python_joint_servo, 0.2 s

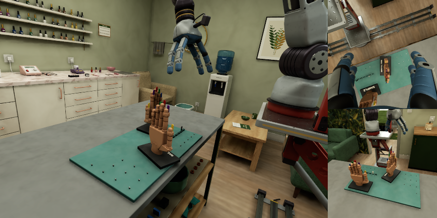R joints -37 20 110 19 63 -45, 502 323 377, -32 12 -94, 32 95 1, 126, tips 18 -74 147, 18 74 147, -18 74 147, -18 -74 147. Torso joints 557. Camera 269 859 412, 49 -82 -30, -84 -53 9
arm.servo_j([-0.638, 0.343, 1.927, 0.328, 1.094, -0.792])
arm.gripper.move(0.126)
arm.move_thumb(0.018, -0.074, 0.147)
arm.move_index(0.018, 0.074, 0.147)
arm.move_middle(-0.018, 0.074, 0.147)
arm.move_ring(-0.018, -0.074, 0.147)
torso.move(0.557)

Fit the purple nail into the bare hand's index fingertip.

finish()
